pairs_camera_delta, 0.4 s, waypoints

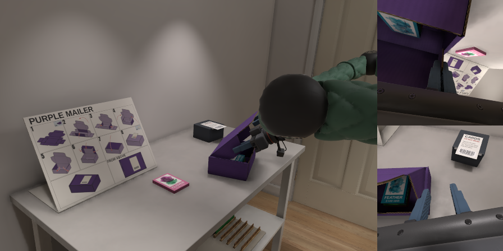R 298 -20 1298, -76 50 43, 22 -42 88, 38. L 179 88 1085, -80 41 43, -32 30 -90, 2. Base. Camera 1347, 4 -95 -31

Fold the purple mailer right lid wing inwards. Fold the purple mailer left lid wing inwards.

R: position x=-41 y=-27 z=+29 rotation rx=+18.5 ry=-16.7 rz=-26.4 grip=+32 | L: position x=+0 y=+11 z=+1 rotation rx=+2.2 ry=-1.4 rz=+4.7 grip=-2 | base forward=+0 left=+0 turn_left=-0.1
